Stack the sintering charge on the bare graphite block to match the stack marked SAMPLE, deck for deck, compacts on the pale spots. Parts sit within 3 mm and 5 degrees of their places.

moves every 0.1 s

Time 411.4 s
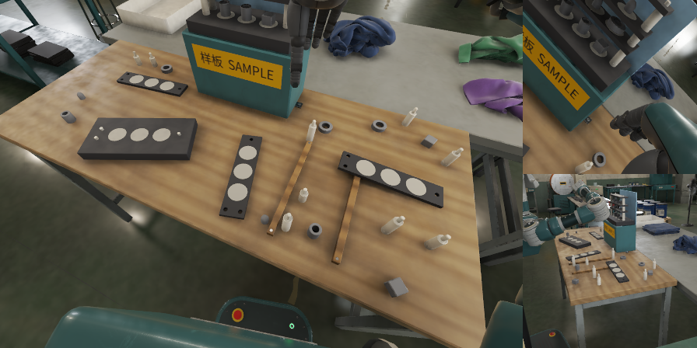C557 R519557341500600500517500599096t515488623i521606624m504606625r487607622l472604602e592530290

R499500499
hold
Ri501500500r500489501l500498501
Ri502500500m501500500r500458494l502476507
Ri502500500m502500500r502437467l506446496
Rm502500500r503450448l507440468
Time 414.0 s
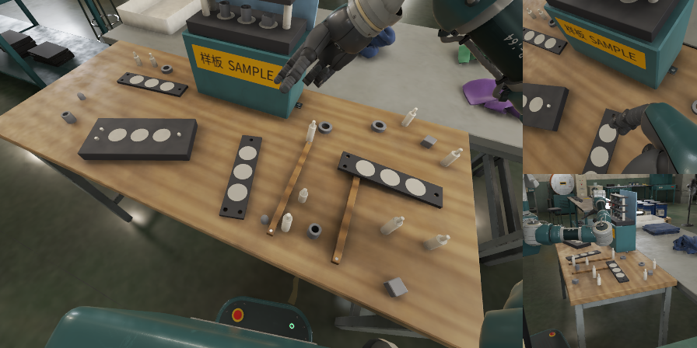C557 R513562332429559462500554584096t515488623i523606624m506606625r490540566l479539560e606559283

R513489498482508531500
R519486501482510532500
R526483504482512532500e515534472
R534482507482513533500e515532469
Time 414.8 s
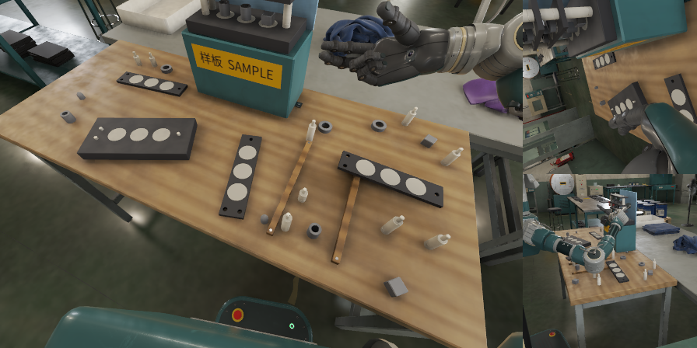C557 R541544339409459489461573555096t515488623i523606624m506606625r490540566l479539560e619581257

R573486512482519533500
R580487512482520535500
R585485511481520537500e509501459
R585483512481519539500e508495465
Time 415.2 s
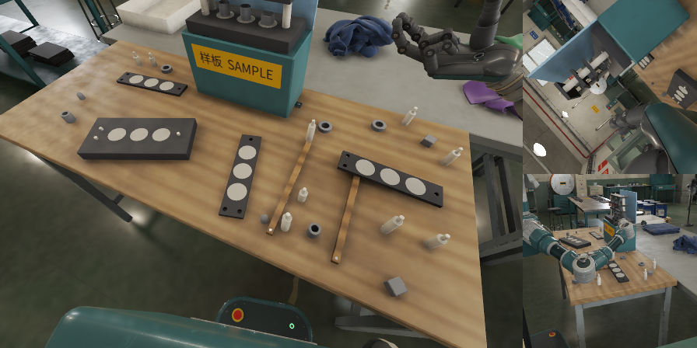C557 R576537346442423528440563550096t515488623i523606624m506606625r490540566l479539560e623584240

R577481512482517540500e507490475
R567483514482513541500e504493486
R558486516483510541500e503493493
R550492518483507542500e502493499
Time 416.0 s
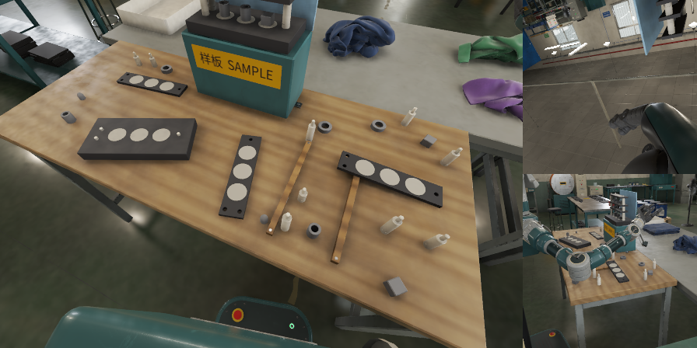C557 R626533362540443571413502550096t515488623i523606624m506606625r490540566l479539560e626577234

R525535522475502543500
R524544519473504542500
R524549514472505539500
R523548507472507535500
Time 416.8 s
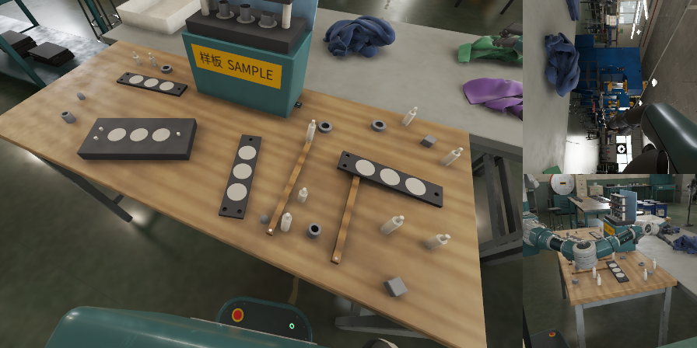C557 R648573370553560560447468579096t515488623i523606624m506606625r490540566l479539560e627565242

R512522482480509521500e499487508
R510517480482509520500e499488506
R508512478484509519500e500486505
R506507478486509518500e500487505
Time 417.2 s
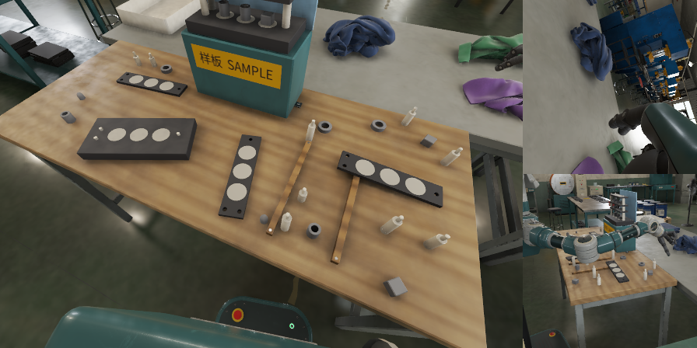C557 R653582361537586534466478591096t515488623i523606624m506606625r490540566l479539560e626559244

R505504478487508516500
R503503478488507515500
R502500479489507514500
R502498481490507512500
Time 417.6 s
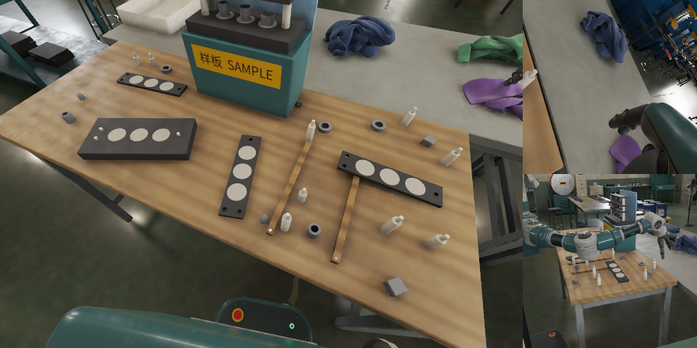C557 R654585352519597515480489597096t515488623i523606624m506606625r490540566l479539560e626557245

R501496483492506510500
R500496484493505509500
R500495486494504508500
R499495488495503507500
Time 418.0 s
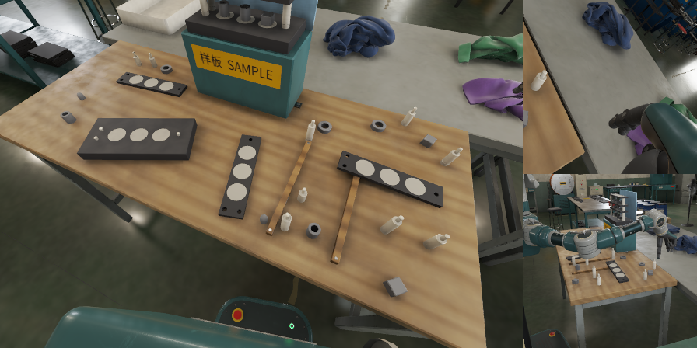C557 R654584345505600504488497599096t515488623i523606624m506606625r490540566l479539560e626555246

R499496491497502505500
R499497493498502503500e499486498
R499498495e501479498
R499497497499501501500
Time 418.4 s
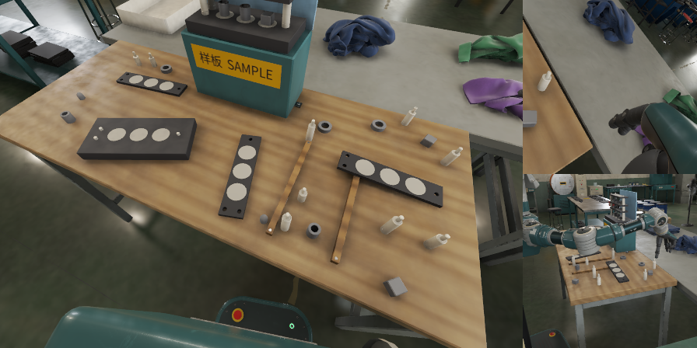C557 R654582343500600500491500600096t515488623i523606624m506606625r490540566l479539560e626550244

hold
R499501499500500500500
hold
Rt500501500i500495501m500498500
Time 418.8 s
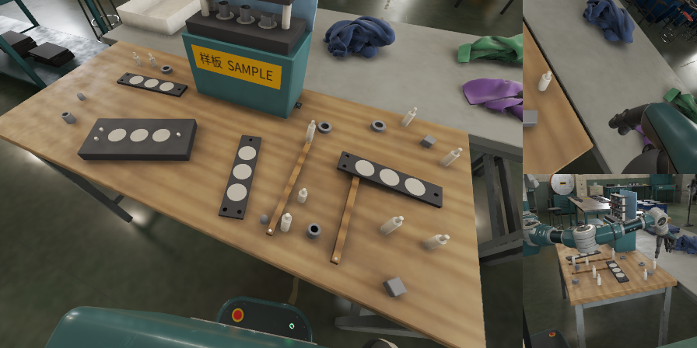C557 R655583342500600500491500600096t515488623i523606624m506606625r490540566l479539560e626550244

R498494499t500507501i500490501m500493500
R498488499t500512501i500486501m500488500
R498481500t500514501i501488500m500488500
R498477499t500512500i501489500m500488500
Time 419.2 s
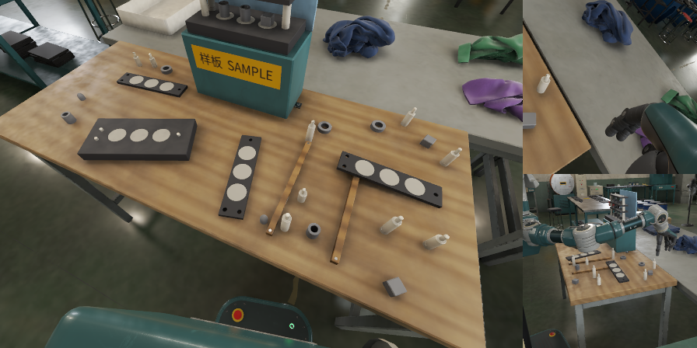C557 R654579342500600500491500600078t515500624i523591626m506595625r490540566l479539560e626549245

R498478499t500512500i500489500m500488500
R498482499t500513500i500488500m500488500
R498489499t500512500i500488500m500488500
R499495499t500510500i500495500m500488500
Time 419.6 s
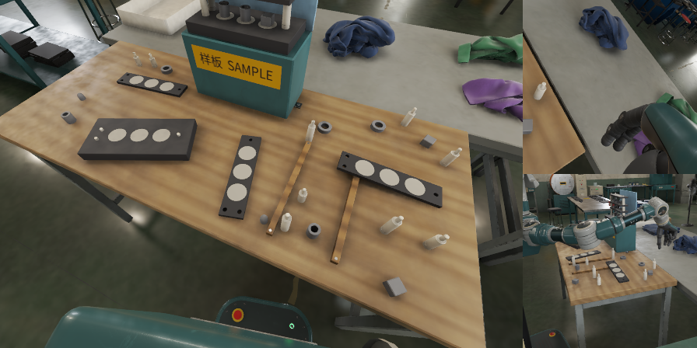C557 R654572342500600500491500600048t515515624i524576626m506580625r490540566l479539560e625547247

Rt500508500i500495500m500495500
Rt500502500m500495500
Rt500499500i500499500m500499500
Rt500503499i500497499m500496499r500500499l500500499
Rt500501500i500499500m500499500r500501500l501500500
R497498498t500502500i500498500m500499500
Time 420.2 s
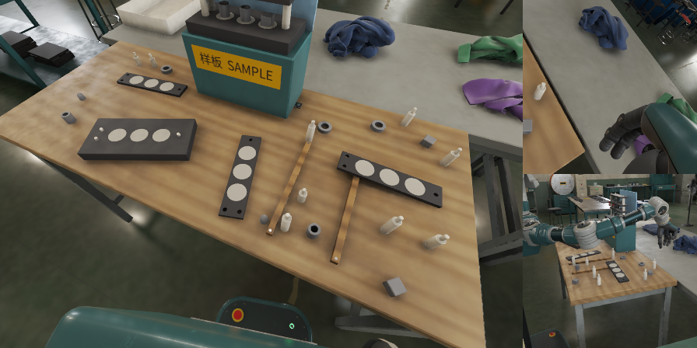C557 R654572342500600500491500600033t515522624i524570625m506570625r490540566l479539559e625547247

Rt500499500i500501500r500500501
Rt500501500
hold
Rr500500499
B500501500
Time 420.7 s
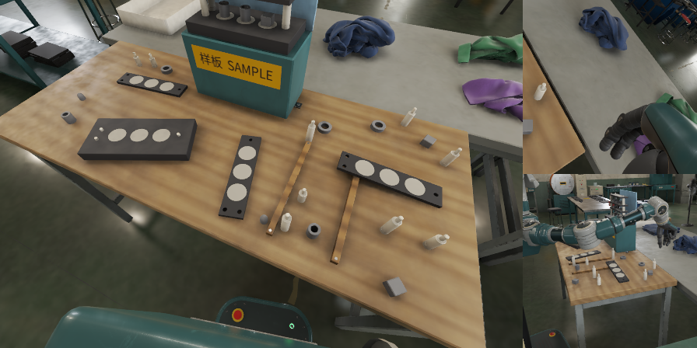C557 R654571342500600500491500600033t515523624i524571625m506571625r490540567l479539560e625547247

B500506500
B500514500
B500524500
B500533500
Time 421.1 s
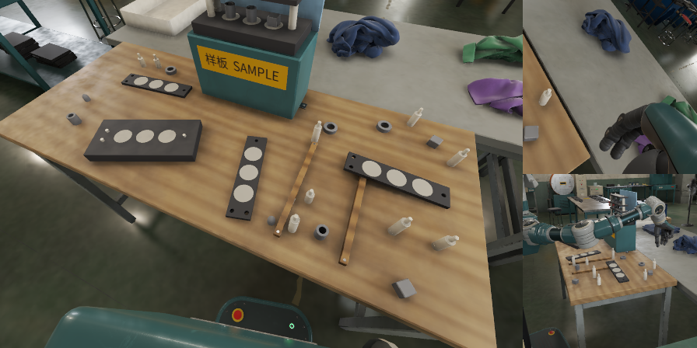C557 R653571342500600500491500600033t515523624i524571625m506571625r490540566l479539560e626546247

B501542500
B501550500
B501556501
B500561501
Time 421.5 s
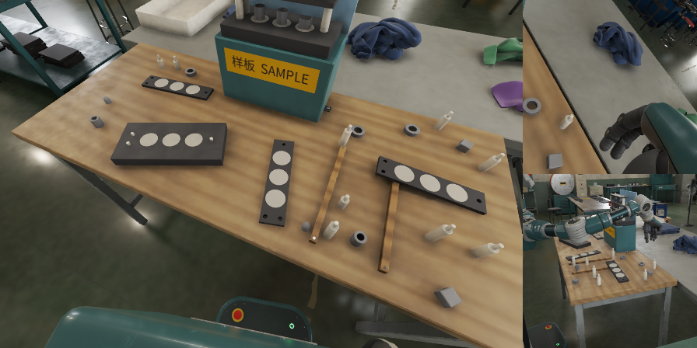C557 R654571342500600500491500600033t515523624i524571625m506571625r490540566l479539560e628546246

B500565500
B500569500
B501572500
B501573501
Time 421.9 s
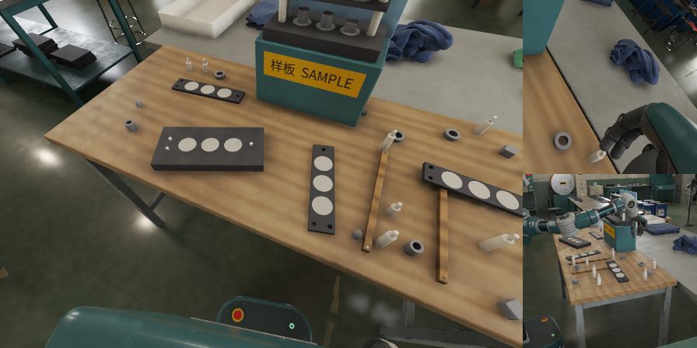C557 R654571342500600500491500600033t515523624i524571625m506571625r490540566l479539560e629546246

B501573500
B500572500
B501569500
B501565500
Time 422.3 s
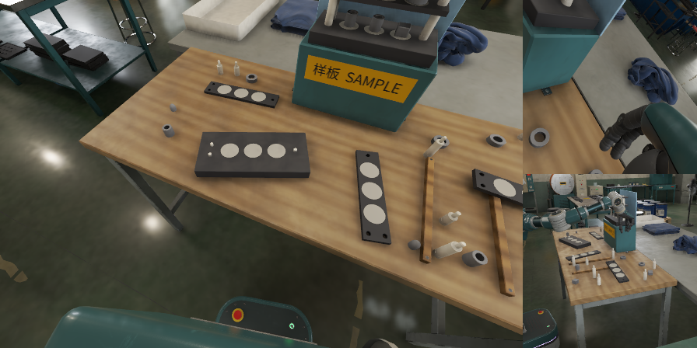C557 R654571342500600500491500600033t515523624i524571625m506571625r490540566l479539560e629547246

B501560500
B500554500
B500547501
B500540501
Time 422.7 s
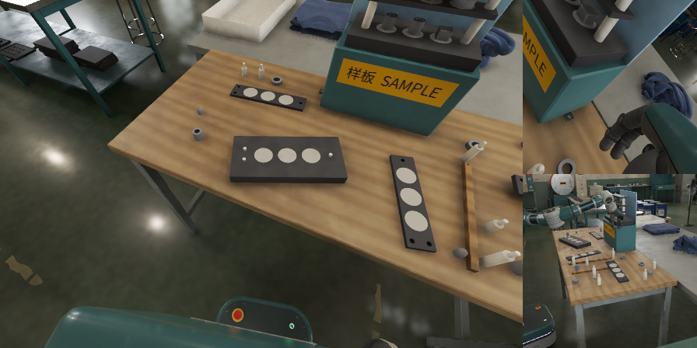C557 R654571342500600500491500600033t515523624i524571625m506571625r490540566l479539560e628547246

B500532500
B500523500
B500514500
hold
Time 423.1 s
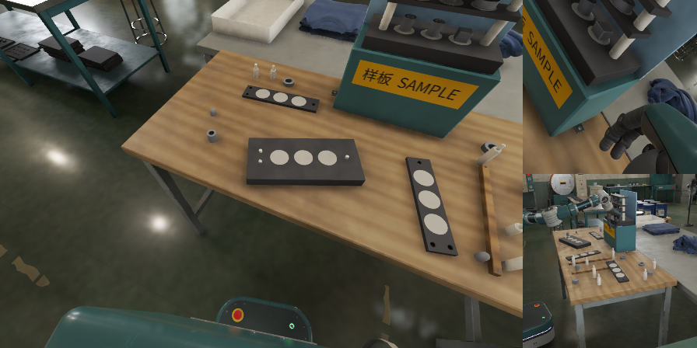C557 R655571342500600500491500600033t515523624i524571625m506571625r490540566l479539560e626547247

hold
hold
hold
hold
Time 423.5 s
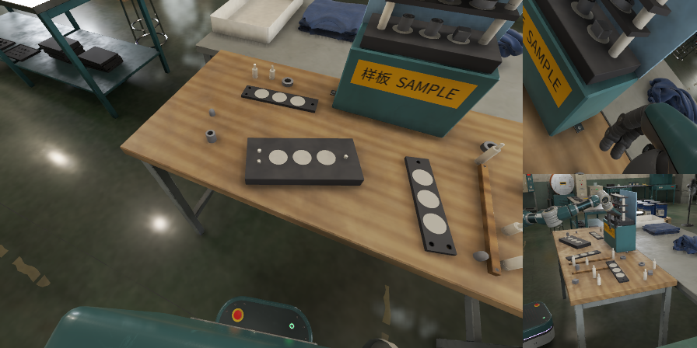C557 R654571342500600500491500600033t515523624i524571625m506571625r490540566l479539560e625547247

hold
hold
hold
R498507499
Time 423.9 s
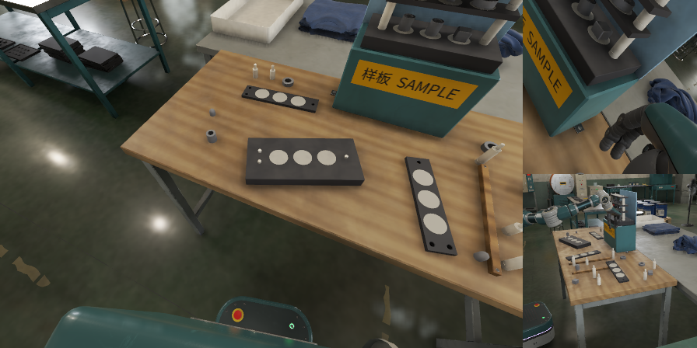C557 R654571342500600500491500600033t515523624i524571625m506571625r490540566l479539560e625547247

R498517498
R498530497
R498539497
R498545497
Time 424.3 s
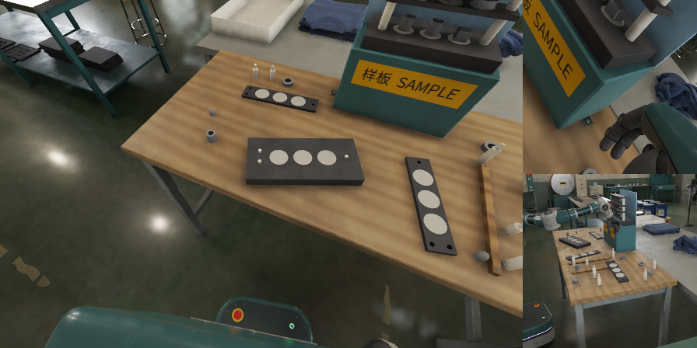C557 R654585342500600500491500600033t515523624i524571625m506571625r490540566l479539560e626551244

R498544498
R498536498
R498526498
R498513498
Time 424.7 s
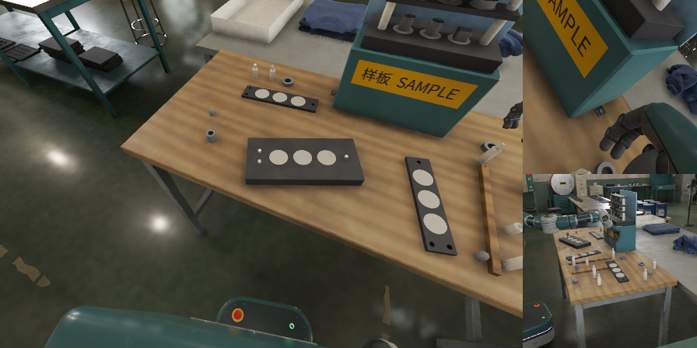C557 R654599341500600500491500600033t515523624i524571625m506571625r490540566l479539560e627556241

hold
hold
hold
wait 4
R499509499
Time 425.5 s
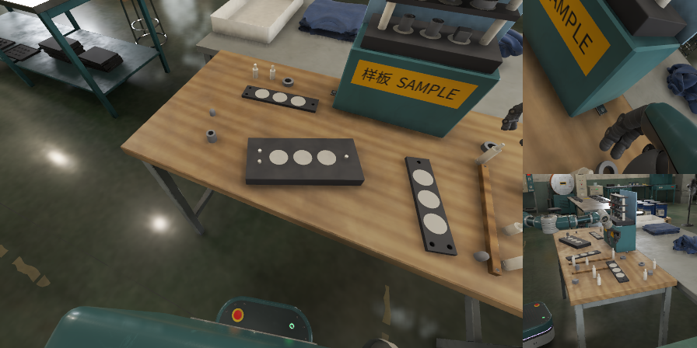C557 R654600341500600500491500600033t515523624i524571625m506571625r490540566l479539560e627556241

R499521499
R499530498e500506501
R499532498e500504501
R499527498e499506502
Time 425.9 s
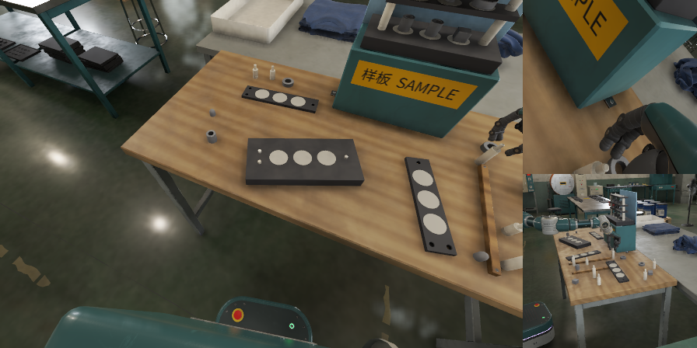C557 R654611341500600500491500600033t515523624i524571625m506571625r490540566l479539560e627558241

R499519499
R498509499
hold
hold
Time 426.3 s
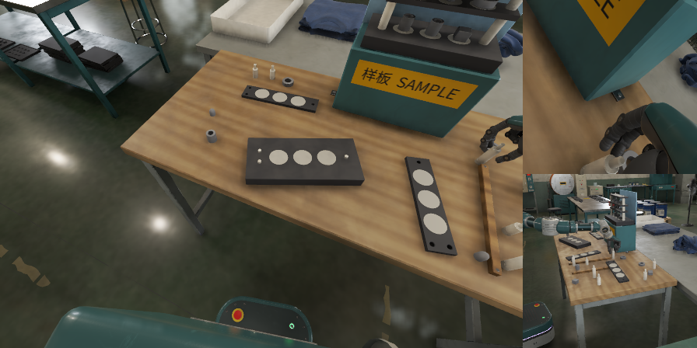C557 R654616341500600500491500600033t515523624i524571625m506571625r490540566l479539560e627559241

hold
Rt500502500i500498500m500497500
Rt500504500i500496500m500495500
Rt500504500i500496500
Rt500504500i500496500m500495500
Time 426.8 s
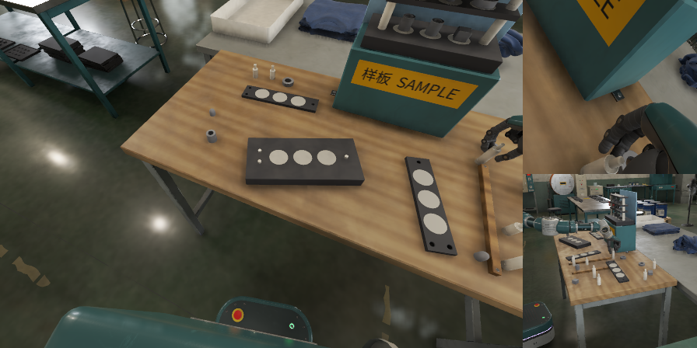C557 R654616341500600500491500600025t515527624i524567625m506566625r490540566l479539560e627559241

Rt500504500i500496500m500495500
Rt500504500i500496500m500495500
Rt500504500i500496500m500495500
Rt499504500i500496500m500495500
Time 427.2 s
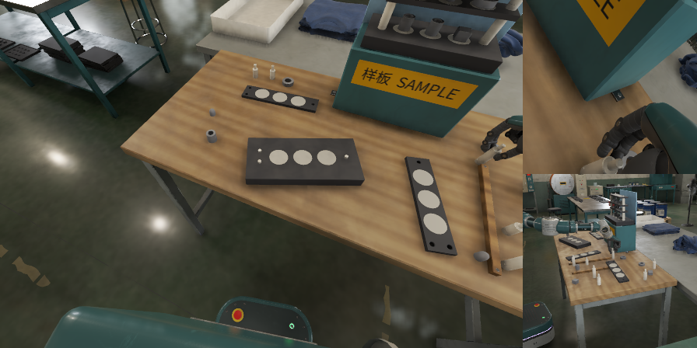C557 R654616341500600500491500600016t516531624i524562625m506561626r490540566l479539560e627559241

Rt499499500i500496500m501500500
Ri500495500m500501499
Ri500495500
Rt500505499i499500500m500497499
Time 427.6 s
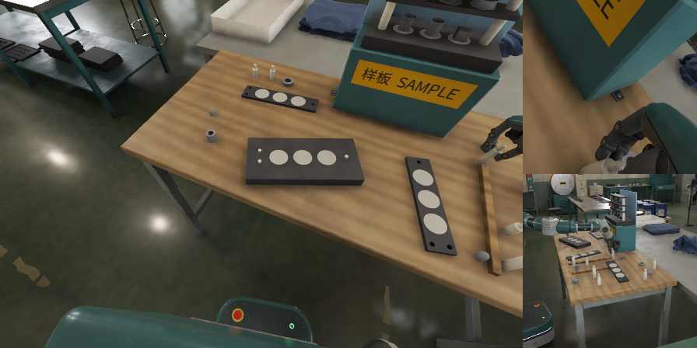C557 R654616341500600500491500600016t514529625i524558626m506561625r490540566l479539560e627559241

Rt501511498i499499499m500495499r500500498l500500498
Rt502509498r500500497
R499498499t501508498i499497499l500500497
R497490499t501509498i499495499m500494498r500500497
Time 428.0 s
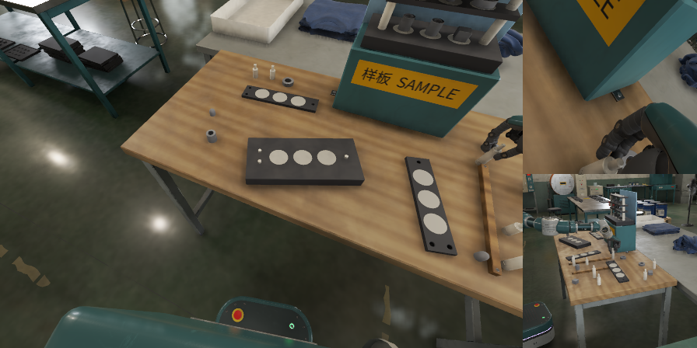C557 R654616341500600500491500600014t515532624i523560626m506560625r490540563l479539557e627559241

R494482500i499495498r500500497l501500498
R480476499r500500497l501501498
R465476498t501510497r500500497l500501498
R452480497l500500498
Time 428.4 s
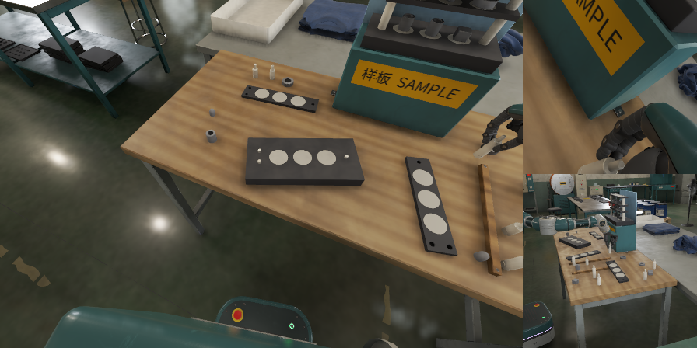C557 R644607341500600500491500600013t515531624i523559625m507559625r491540560l479540554e628557237

R447486497t501512496m499494497r500501497l500500498
R444491498500501500500t501513496i499495498m499493497l500501498
R444493498t501514496i499494498
R443495498500500500500r499501499l500501499e500496499
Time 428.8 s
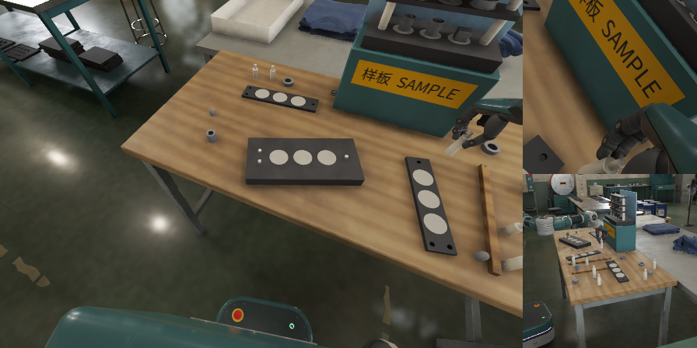C557 R621603340500600500492500600012t516532624i523559625m506559625r491541557l479541552e628557233

R443495498t500513496l500501499e499496503
R443496498m500492497r499501499e498497506
R443497498e499499510
R443496498500500500500e498498514
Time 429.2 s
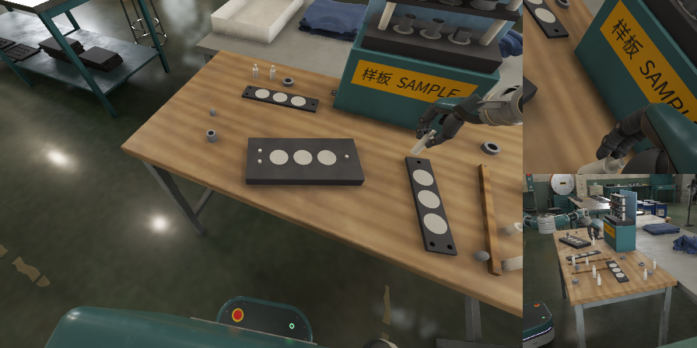C557 R598602339500600500491500600012t515532624i524559625m506559626r490542556l478542551e628555235

R443495498e497496518
R444496498
R444496498
R444497498
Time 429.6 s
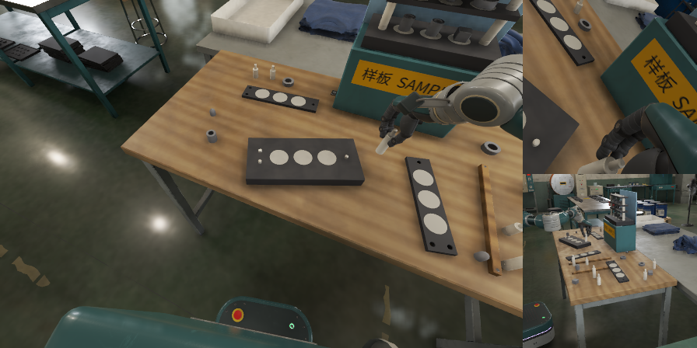C557 R575601339500600500491500600012t515532624i524559625m506559626r490542556l478542551e627554244

R443496498
R443496498
R443496498500500499500e484492539
R444497498
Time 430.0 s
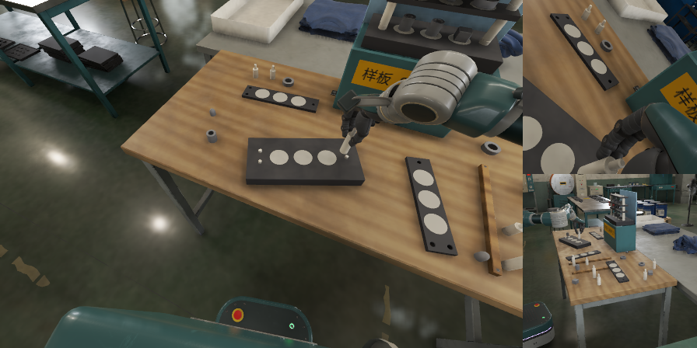C557 R551599338500600500491500600012t515532624i524559625m506559626r490542556l478542551e621552260

R444496498
R444496498
R444496498501500500500t499508498i500496499m499493497r500501499
R443497498e466494541
